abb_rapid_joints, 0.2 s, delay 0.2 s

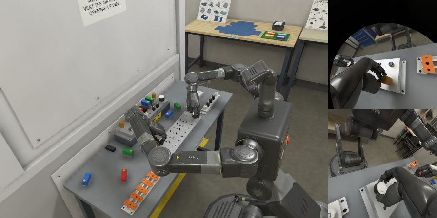R joints 100 46 -91 92 128 -85 -80, 442 -164 61, 0 0 -100, -58 81 -1, 32, tips 15 23 124, 24 70 125, 6 70 125, -10 41 57, -22 41 52. L joints 92 30 -76 66 119 -108 -100, 503 162 67, 0 -1 -100, 81 59 -1, 0, tips 1 -47 117, 23 -60 125, 6 -56 123, -10 -43 56, -22 -42 51. Torso joints 213. Base. Camera -56 893 970, 46 -66 -60, -84 -53 -6
T_ROB_R: MoveAbsJ [100.0,45.6,-90.6,91.9,128.1,-84.7,-80.5], vmax, fine, tool0;
T_ROB_R: g_MoveTo 31.5;
T_ROB_R: Set_thumb [15.0,23.4,124.2];
T_ROB_R: Set_index [24.4,69.6,125.3];
T_ROB_R: Set_middle [6.1,70.2,125.1];
T_ROB_R: Set_ring [-9.7,41.1,57.4];
T_ROB_R: Set_little [-21.6,40.8,52.3];
T_ROB_L: MoveAbsJ [92.4,30.1,-76.0,66.4,118.8,-108.2,-99.9], vmax, fine, tool0;
T_ROB_L: g_MoveTo 0.0;
T_ROB_L: Set_thumb [0.9,-47.4,117.4];
T_ROB_L: Set_index [22.8,-60.4,125.0];
T_ROB_L: Set_middle [5.7,-56.5,123.4];
T_ROB_L: Set_ring [-9.9,-42.7,55.7];
T_ROB_L: Set_little [-21.8,-42.0,51.0];
Set_torso [212.9];
Set_base [0.0,0.0,0.0];

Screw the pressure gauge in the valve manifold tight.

T_ROB_R: MoveAbsJ [104.1,58.0,-95.1,109.5,114.7,-58.7,-37.8], vmax, fine, tool0;
T_ROB_R: g_MoveTo 16.8;
T_ROB_R: Set_thumb [18.1,54.3,114.0];
T_ROB_R: Set_index [22.2,54.4,121.3];
T_ROB_R: Set_middle [5.3,55.0,120.1];
T_ROB_R: Set_ring [-10.6,42.5,55.6];
T_ROB_R: Set_little [-21.5,41.4,50.9];
T_ROB_L: MoveAbsJ [92.6,30.1,-76.1,66.0,118.4,-108.9,-100.3], vmax, fine, tool0;
T_ROB_L: g_MoveTo 19.5;
T_ROB_L: Set_thumb [14.3,-28.6,124.1];
T_ROB_L: Set_index [22.9,-68.0,125.7];
T_ROB_L: Set_middle [4.2,-59.7,124.7];
T_ROB_L: Set_ring [-10.2,-42.8,55.5];
T_ROB_L: Set_little [-21.3,-41.7,51.1];
Set_base [0.1,0.1,0.0];
